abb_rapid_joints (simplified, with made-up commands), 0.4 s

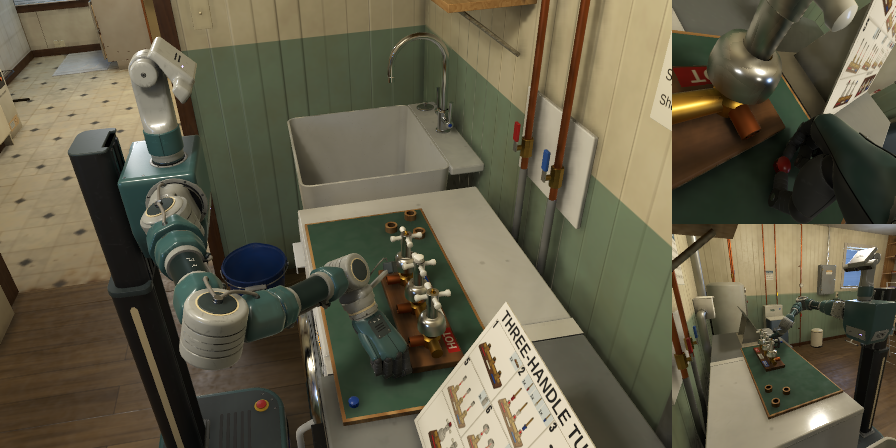R joints 105 76 -122 122 -132 85 -69, 455 -371 10, 0 1 -100, 52 -85 -1, 8, tips 17 29 107, 18 61 108, 6 43 74, -10 40 66, -22 39 60. Torso joints 636. Base. Camera 296 -1163 903, 8 83 -55, 99 -13 -6
MoveAbsJ [105.0,76.1,-122.1,121.6,-132.0,84.6,-69.1], v10, fine, tool0;
g_MoveTo 8.2;
Set_thumb [17.2,29.1,106.8];
Set_index [17.8,61.1,108.4];
Set_middle [6.3,43.5,74.2];
Set_ring [-10.0,40.1,66.3];
Set_little [-21.6,38.6,59.7];
Set_torso [636.2];
Set_base [0.0,0.0,0.0];

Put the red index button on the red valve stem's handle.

MoveAbsJ [105.3,76.3,-121.8,121.8,-131.7,85.0,-69.5], v10, fine, tool0;
g_MoveTo 2.7;
Set_thumb [18.1,32.8,105.1];
Set_index [18.9,57.3,106.6];
Set_middle [6.4,43.6,69.0];
Set_ring [-10.0,40.2,61.2];
Set_little [-21.1,39.3,55.1];
Set_base [0.1,0.0,0.0];
